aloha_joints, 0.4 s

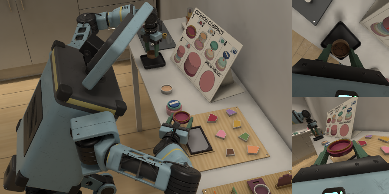R joints -56 133 53 134 125 44 130, 456 -35 80, 57 82 0, 82 -57 -1, 70. L joints 135 79 -98 94 93 -94 45, 470 524 66, 0 -1 -100, 50 -86 0, 55. Torso joints 342. Base. Camera 74 -1259 1196, 15 77 -61, 97 -23 -5
[2.349, 1.379, -1.716, 1.635, 1.624, -1.644, 0.781, 0.50, -0.984, 2.322, 0.930, 2.332, 2.178, 0.763, 2.263, 0.64, 0.342, 0.000, 0.000, 0.000]

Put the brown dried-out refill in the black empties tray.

[2.331, 1.385, -1.720, 1.637, 1.614, -1.621, 0.778, 0.41, -0.984, 2.322, 0.930, 2.332, 2.177, 0.763, 2.263, 0.55, 0.342, 0.000, 0.000, 0.000]
